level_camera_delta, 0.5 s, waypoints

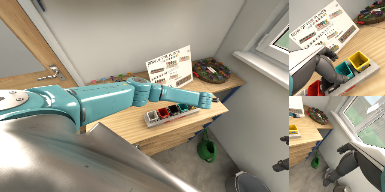R 429 362 61, 0 100 0, 77 0 64, 96, tips 15 -12 123, 21 106 124, 4 106 125. L 260 546 377, 16 99 7, 30 2 -95, 67, tips 15 -6 124, 21 -88 125, 4 -88 126. Base. Head 32 52. Camera 656, 0 78 62, 100 0 0

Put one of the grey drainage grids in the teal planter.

R500500500t500500500i500500500 L500485500500500500501t500500500i500500500m500499500 B500500500 E500500
